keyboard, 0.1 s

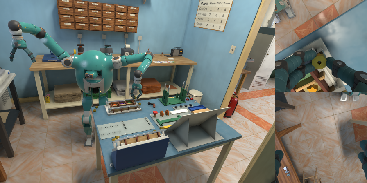R -817 398 1155, 0 100 0, 99 0 17, 126, tips 0 -75 146, 12 74 147, -12 74 147. L 50 729 1325, 0 100 -1, 98 0 -21, 14, tips 0 15 145, 12 -16 146, -12 -16 146. Base. Camera 805, 4 45 89, 100 -9 0

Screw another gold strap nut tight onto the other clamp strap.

L> s1 e13 x14
